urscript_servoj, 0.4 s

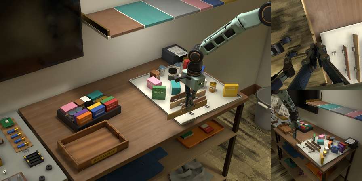R joints -8 44 17 95 -15 41 -57, 529 193 129, 1 3 -100, 100 -3 1, 3. Torso joints 373. Base. Camera -432 1237 1163, 66 -50 -56, -59 -81 3
servoj([-0.1448, 0.7713, 0.2887, 1.6644, -0.2618, 0.7219, -0.9910])
rq_move(250)
set_torso([0.373])
set_base([0.000, 0.000, 0.0000])

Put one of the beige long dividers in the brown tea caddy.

servoj([-0.3202, 0.7406, 0.3043, 1.6040, -0.2500, 0.8107, -0.8321])
rq_move(255)
set_base([0.000, 0.000, -0.0001])
